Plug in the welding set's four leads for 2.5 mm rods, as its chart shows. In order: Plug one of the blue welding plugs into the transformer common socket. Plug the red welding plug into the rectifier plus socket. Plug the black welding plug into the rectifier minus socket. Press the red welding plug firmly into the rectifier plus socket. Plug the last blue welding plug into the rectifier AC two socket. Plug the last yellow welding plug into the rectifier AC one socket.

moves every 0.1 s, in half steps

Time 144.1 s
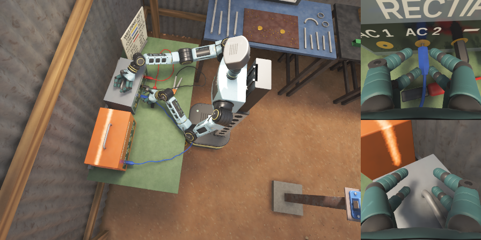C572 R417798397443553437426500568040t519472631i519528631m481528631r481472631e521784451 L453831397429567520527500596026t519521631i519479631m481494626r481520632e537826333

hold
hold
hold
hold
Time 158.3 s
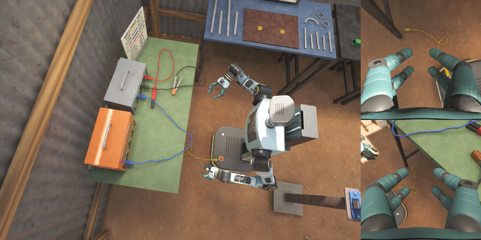C572 R571817401442560446432500573039t519472631i519528631m481528631r481472631e641849445 L570899276456588518537500593026t519521631i519479631m481479631r481521631e670853256

L548606551493490481500
L550606553493490481500
L550604555495492482500
L550602555495492485500
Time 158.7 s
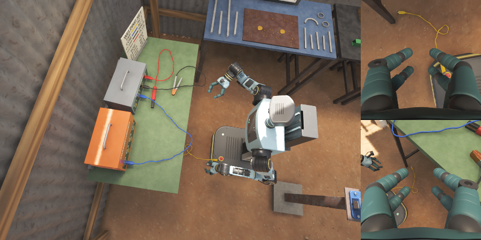C572 R571817401442560446432500573039t519472631i519528631m481528631r481472631e641849445 L579919286465593511532500595026t519521631i519479631m481479631r481521631e672855265

L551602557496490483500e503510551
L550602558496490483500e499510552
L550600558495490485500e493510553
L550600558496490486500
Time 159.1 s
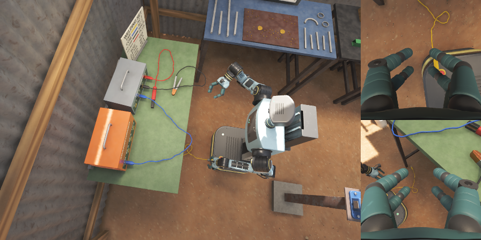C572 R571817401442560446432500573039t519472631i519528631m481528631r481472631e641848445 L588938296474596506526500597026t519521631i519479631m481479631r481521631e672857275

L551600560498490487500
L550598558498490487500
L545588551498492490500
L536574543500494492500
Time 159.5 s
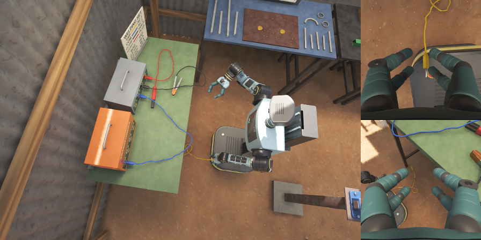C572 R571817401442560446432500573039t519472631i519528631m481528631r481472631e641848445 L597955306481598504520500598026t519521631i519479631m481479631r481521631e669859285

L529556531
L521540522500498497500e483510504
L512522511e490508493
hold
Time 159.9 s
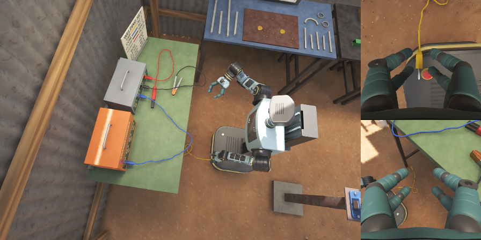C572 R571817401442560446432500573039t519472631i519528631m481528631r481472631e641849445 L600962310483598503519500598026t519521631i519479631m481479631r481521631e666860288

hold
hold
hold
hold
R500498497 L500502497
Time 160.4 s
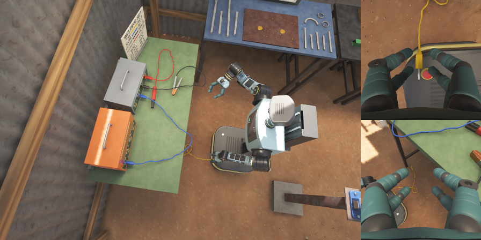C572 R571817401442560446432500573039t519472631i519528631m481528631r481472631e641849445 L600962310483598503519500598026t519521631i519479631m481479631r481521631e666861287

hold
hold
R501500496 L499500499
hold
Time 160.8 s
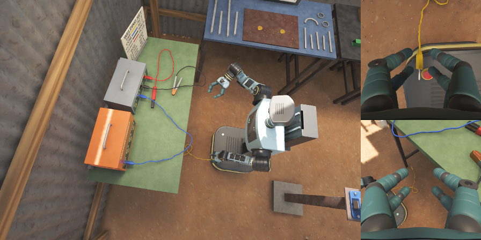C572 R571817401442560446432500573039t519472631i519528631m481528631r481472631e641848446 L600962310483598503519500598026t519521631i519479631m481479631r481521631e666861287

hold
hold
L505512497t500503500i500497500m500497500r500503500
L510528495
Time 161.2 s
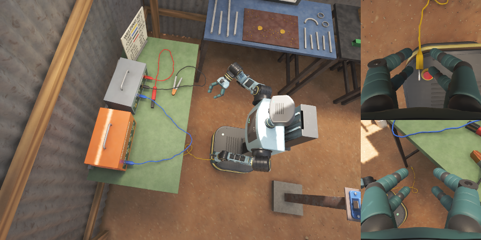C572 R571817401442560446432500573039t519472631i519528631m481528631r481472631e641849445 L600963310483598503519500598028t519522631i519478631m481478631r481522631e666861287

L515554492
L515570492501502499500
L512568492
L507552495
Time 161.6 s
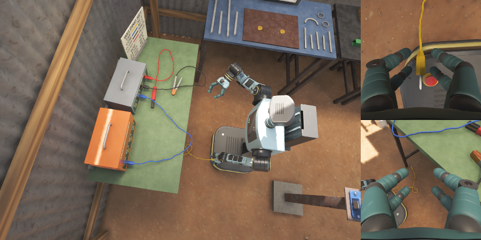C572 R571817401442560446432500573039t519472631i519528631m481528631r481472631e641849445 L603975308483599504520500598032t519524631i519476631m481476631r481524631e660863287

L504534498
L503524500
L501516499
L501512499
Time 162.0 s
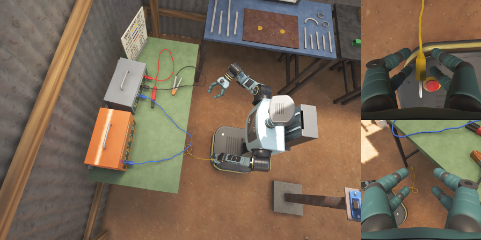C572 R571817401442560446432500573039t519472631i519528631m481528631r481472631e641849445 L603980308483599504520500598032t519524631i519476631m481476631r481524631e656865288

hold
hold
L500500500
R501498499
hold
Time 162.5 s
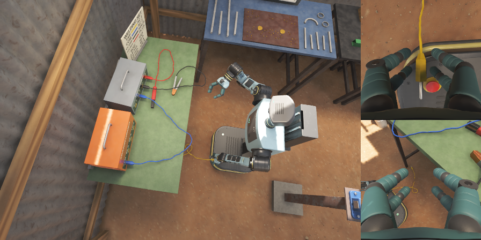C572 R571817401442560446432500573039t519472631i519528631m481528631r481472631e641849445 L603980308483599504520500598032t519524631i519476631m481476631r481524631e655865288

Lm500507500r500492500
Lm500521494r500479495
Lm500524491r500476491
Lm500523489r500477489
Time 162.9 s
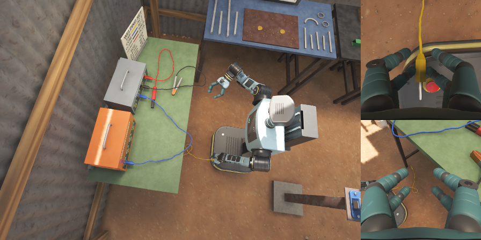C572 R571817401442560446432500573039t519472631i519528631m481528631r481472631e641848446 L603980308483599504520500598032t519524631i519476631m481485630r481515630e655865288

Lm500523489r500477489
Lm500523488r500477488
hold
hold
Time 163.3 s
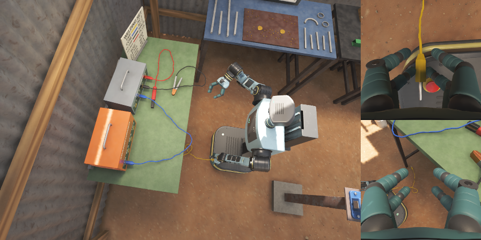C572 R571817401442560446432500573039t519472631i519528631m481528631r481472631e641848446 L603980308483599504520500598032t519524631i519476631m481485630r481515630e655865288

hold
hold
L497482497
L493464493
L485440487500500503500e544486478
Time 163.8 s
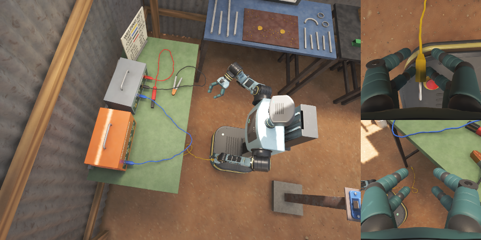C572 R571817401442560446432500573039t519472631i519528631m481528631r481472631e641848446 L602976307483599504520500598032t519524631i519476631m481485630r481515630e657864288

L478422483500500506500e549482472
L466406478502500510500
L455398476503500511500
L445398472504500514500
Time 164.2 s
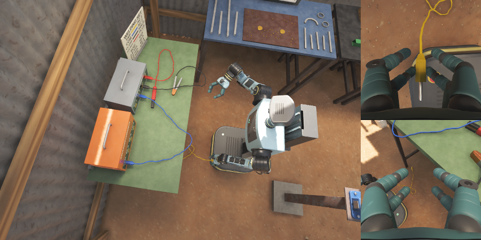C572 R571817401442560445432500573039t519472631i519528631m481528631r481472631e641848445 L596959304478597505520499598032t519524631i519476631m481485630r481515630e666861282

L438400471504502517500
L432402471504502520500
L429404471504500522500
L425408470504500522500e500498467
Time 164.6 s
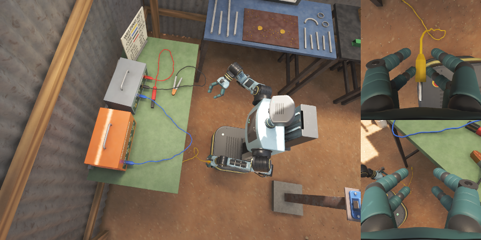C572 R571817401442560446432500573039t519472631i519528631m481528631r481472631e641848445 L585944299468595507520499598032t519524631i519476631m481485630r481515630e669859278

L423410469504500525500e494500465
L423412469504502525500
L423412469504502525500
L423412469504502525500
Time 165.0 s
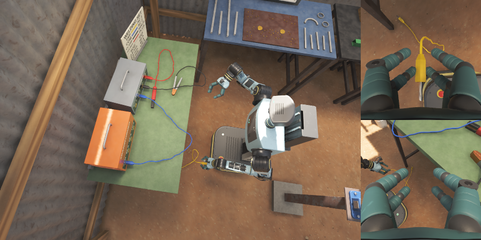C572 R571817401442560446432500573039t519472631i519528631m481528631r481472631e641848445 L569926293453588510521500598032t519524631i519476631m481485630r481515630e667859272

L422412467506500527500
L423410469507500528500
L426410469507500528500
L430408470504500528500e474502466
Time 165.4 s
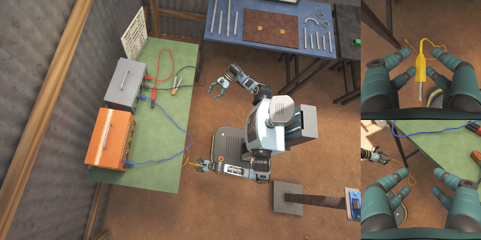C572 R571817401442560446432500573039t519472631i519528631m481528631r481472631e641848445 L555909288440579514522499598032t519524631i519476631m481485630r481515630e663860267

L433406470504502528500e475502464
L440400471506502529500e478500467
L449398470506500529500e483498471
L462404474506500527500e490496475
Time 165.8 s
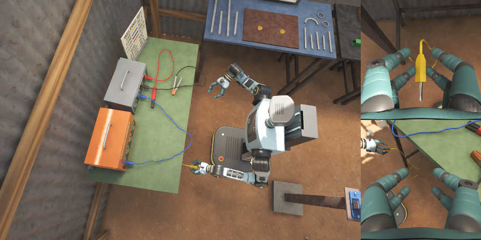C572 R571817401442560446432500573039t519472631i519528631m481528631r481472631e641848446 L545893283429568517522500597032t519524631i519476631m481485630r481515630e659861261

L473414479506500524500e495494479
L486430485505500518500
L494448489502500513500
L500470494502500507500
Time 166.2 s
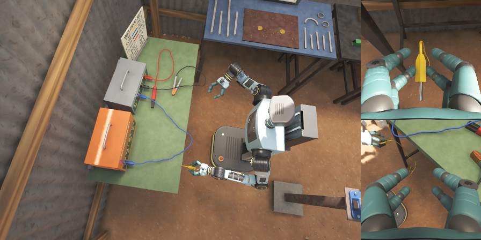C572 R571817401442560446432500573039t519472631i519528631m481528631r481472631e641848446 L541879280421558519523500597032t519524631i519476631m481485630r481515630e658860257

L500486497
hold
hold
hold
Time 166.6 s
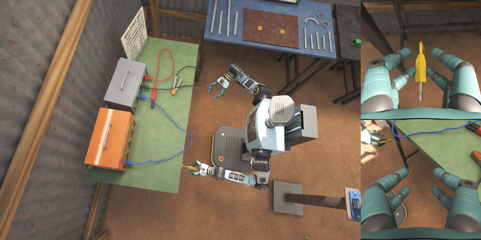C572 R571817401442560446432500573039t519472631i519528631m481528631r481472631e641848446 L540878280421558519523499597032t519524631i519476631m481485630r481515630e658860257

hold
hold
R501494499 L503496500
R501486499e501486499 L503486500e501486501
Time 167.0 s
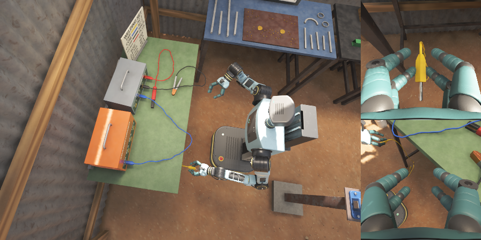C572 R571817401442560446432500573039t519472631i519528631m481528631r481472631e641848446 L541878280421558519523499597032t519524631i519476631m481485630r481515630e658860257

R503474500e503474500 L503474500e501472501
R503462500e505462497 L501462499e501458501
R503452500e501454499 L501452499e500452500
R501442499e495444503 L501442499e500448500
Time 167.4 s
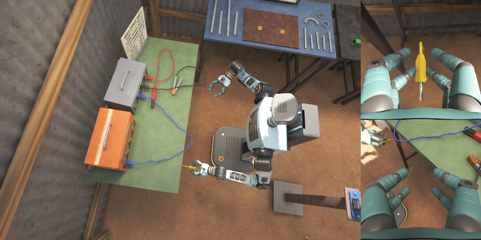C572 R571811401442560446432500573039t519472631i519528631m481528631r481472631e641842446 L541872280421558519523499597032t519524631i519476631m481485630r481515630e659853257

R501436499e492440506 L501436499e499448499
R501440499e496442504 L501440501e499448499
R503442500e497446503 L501442501e500448500
R503446500e500448500 L503446500e500448500
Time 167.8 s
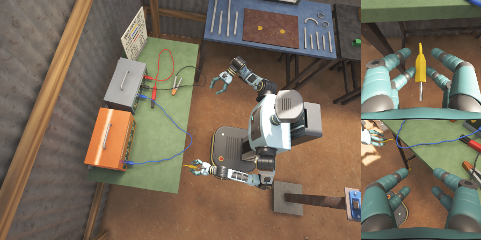C572 R571800401442560446432500573039t519472631i519528631m481528631r481472631e640832446 L541861280421558519523499597032t519524631i519476631m481485630r481515630e658844257

R503446500e500448500 L501446499e500448500
R503446500e500448500 L501446499e500448500
R501450499e501450499 L501450499e501448501
R501450499e501450499 L501450499e503448500
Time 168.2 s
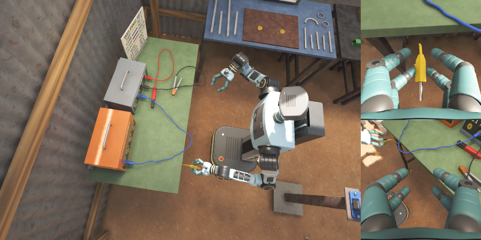C572 R571789401442560446432500573039t519472631i519528631m481528631r481472631e640822447 L541850280421558519523499597032t519524631i519476631m481485630r481515630e658834257

R501448499e500450500 L503448500e503448500
R503446500e500448500 L503446500e500448500
R503446500e500448500 L503446500e500448500
R503448500e501450499 L501448499e500448500
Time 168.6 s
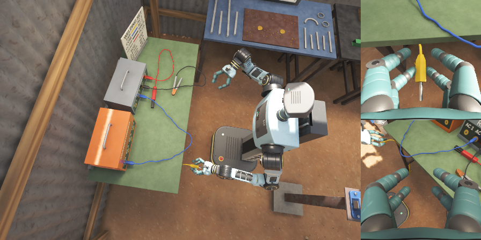C572 R571780401442560446432500573039t519472631i519528631m481528631r481472631e640813447 L541841280421558519523499597032t519524631i519476631m481485630r481515630e658825257

R503448500e500450500 L501448499e500448500
R503450500e501452499 L501450499e501450501
R501448499e500450500 L503448500e500450500
R501448499e500450500 L503448500e500450500
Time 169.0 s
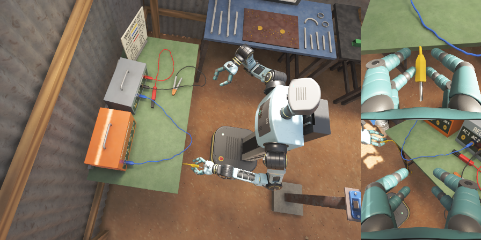C572 R571770401442560446432500573039t519472631i519528631m481528631r481472631e640804446 L541832280421558519523499597032t519524631i519476631m481485630r481515630e658816257

R501448499e501450501 L503448500e500450500
R503452500e504452498 L501452499e501450501
R503460500e508458494 L501458499e501450501
R503470500e510468492 L500468500e504456501
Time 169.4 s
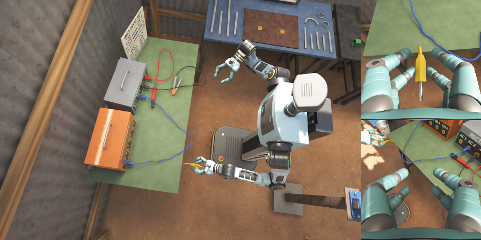C572 R571763401441560446432500573039t519472631i519528631m481528631r481472631e640795446 L541824280421558519523499597032t519524631i519476631m481485630r481515630e658807257

R503480500e507480495 L503480500e503472500
hold
L503496500
R501498499
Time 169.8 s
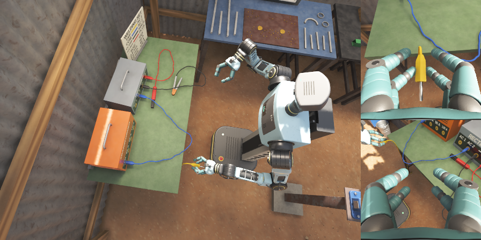C572 R571761401442560446432500573039t519472631i519528631m481528631r481472631e641792445 L541822280421558519523499597032t519524631i519476631m481485630r481515630e659803257

hold
hold
R504498498
hold
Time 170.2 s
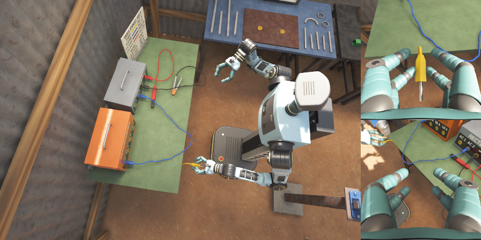C572 R571761401442560446432500573039t519472631i519528631m481528631r481472631e641792446 L541822280421558519523499597032t519524631i519476631m481485630r481515630e659803257

L499494499500500503500
L490484499
L480472498500500506500
L472460499502500507500
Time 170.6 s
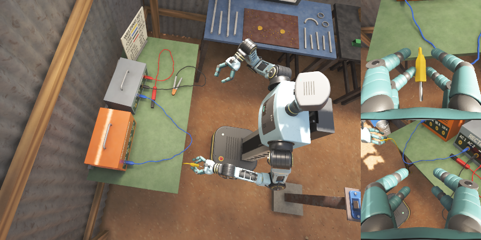C572 R571761401442560446432500573039t519472631i519528631m481528631r481472631e641792446 L538819280420556519523500597032t519524631i519476631m481485630r481515630e657804257

L463448499500500508500
L453434498502500510500
L443420500502500513500
L435406501504500514500
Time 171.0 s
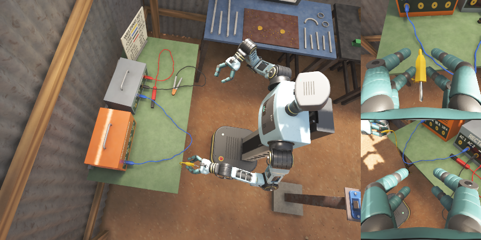C572 R571761401442560446432500573039t519472631i519528631m481528631r481472631e641792446 L530809280417552519523500597032t519524631i519476631m481485630r481515630e647806256

L434396502502500515500e404504487
L434390502504502517500
L437388505504502517500
L441384506504500517500
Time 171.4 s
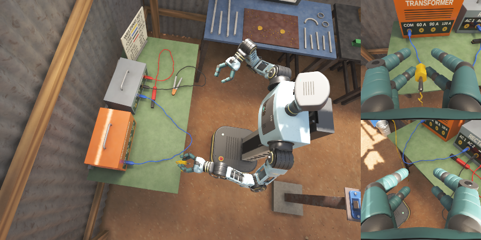C572 R571761401442560446432500573039t519472631i519528631m481528631r481472631e641792446 L516787281412543521524500597032t519524631i519476631m481485630r481515630e629806254

L446382506504500517500
L451380507504500517500
L455380505504502517500
L461378505502502518500
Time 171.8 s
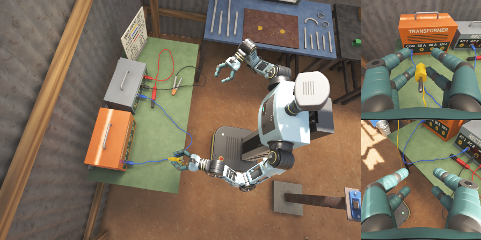C572 R571761401441560446432500573039t519472631i519528631m481528631r481472631e641792446 L507766282409534522524500597032t519524631i519476631m481485630r481515630e611802255

L466374505504500520500e418456499
L473372506505500518500
L481372507505500518500
L486372506504502517500
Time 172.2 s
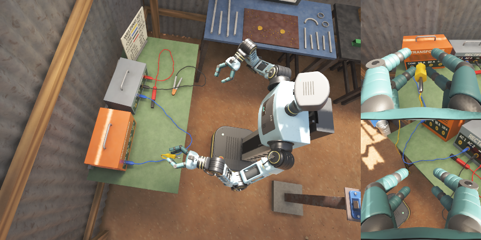C572 R571761401441560446432500573039t519472631i519528631m481528631r481472631e641792446 L501743283406524523524500597032t519524631i519476631m481485630r481515630e596793255

L490372505504502517500
L496370504505502518500
L502368504505502518500
L507370504504502520500
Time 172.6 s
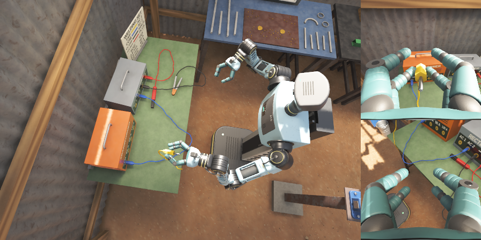C572 R571761401441560446432500573039t519472631i519528631m481528631r481472631e641792446 L500719284404514525525500597032t519524631i519476631m481485630r481515630e584782257

L512368505504502520500
L514370505504502520500e458426505
L519372506505502518500
L523372504505502518500
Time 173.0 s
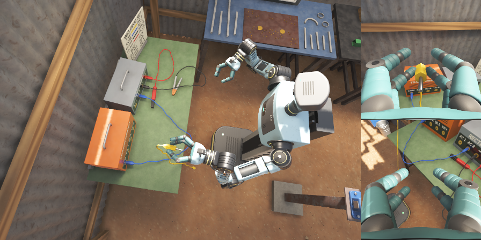C572 R571761401442560446432500573039t519472631i519528631m481528631r481472631e641792445 L502696285404503526526500596032t519524631i519476631m481485630r481515630e576769259

L526372504505504518500
L529372504505504521500
L533374505505502521500
L536374505505502521500
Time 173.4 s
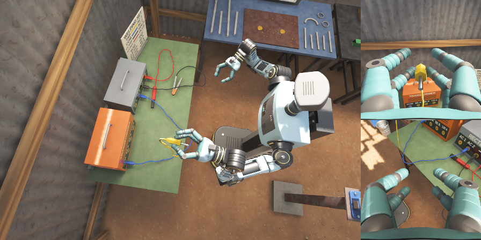C572 R571761401442560446432500573039t519472631i519528631m481528631r481472631e641792445 L507673286404492528528500596032t519524631i519476631m481485630r481515630e570754262

L536380505507502519500
L534392507505502518500
L530410505505502515500
L524430503503502511500
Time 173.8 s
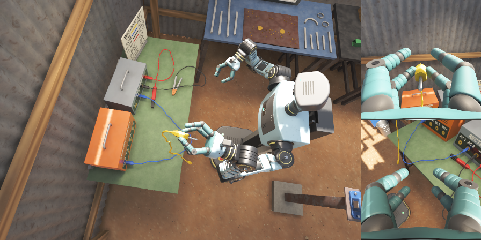C572 R571761401442560446432500573039t519472631i519528631m481528631r481472631e641792445 L512654288406482529530500596032t519524631i519476631m481485630r481515630e569741265

L518452500503502508500
L511474499
hold
hold
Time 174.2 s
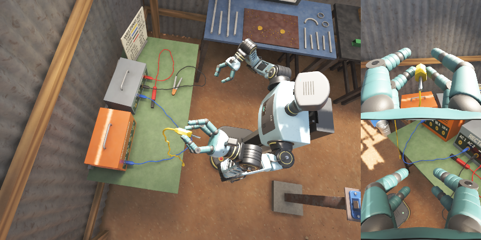C572 R571761401442560446432500573039t519472631i519528631m481528631r481472631e641792446 L514649288407479529530500595032t519524631i519476631m481485630r481515630e569736266

hold
hold
hold
L507498498
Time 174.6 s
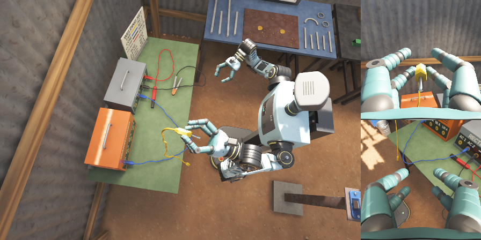C572 R571761401442560446432500573039t519472631i519528631m481528631r481472631e641792446 L514649288407479529530500595032t519524631i519476631m481485630r481515630e569737266

hold
hold
hold
hold
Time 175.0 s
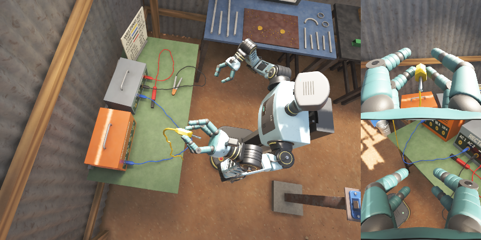C572 R571761401442560446432500573039t519472631i519528631m481528631r481472631e641792446 L514649288407479529530500595032t519524631i519476631m481485630r481515630e569737266

hold
hold
hold
hold
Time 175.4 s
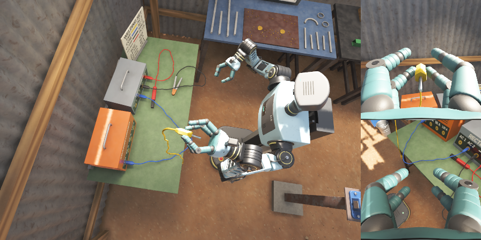C572 R571761401442560446432500573039t519472631i519528631m481528631r481472631e641792446 L514649288407479529530500595032t519524631i519476631m481485630r481515630e569737266

hold
hold
hold
hold
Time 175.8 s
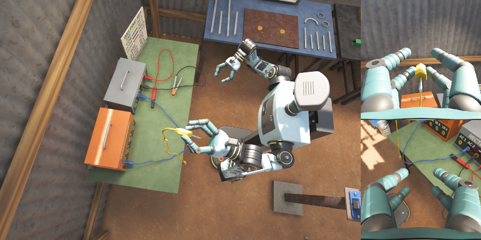C572 R571761401442560446432500573039t519472631i519528631m481528631r481472631e641792446 L514649288407479529530500595032t519524631i519476631m481485630r481515630e569737266

hold
hold
hold
hold
